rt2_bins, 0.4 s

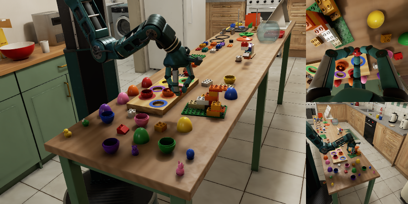R 319 381 107, 1 1 -100, 22 -98 -1, 20, tips 0 -18 153, 16 9 153, -16 9 153. Base. Camera 1240 278 487, -91 1 -41, 4 100 -8

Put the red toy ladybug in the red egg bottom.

0 69 82 128 128 127 123 246 128 128 128 128 128 128 128 128 128 128 128 128
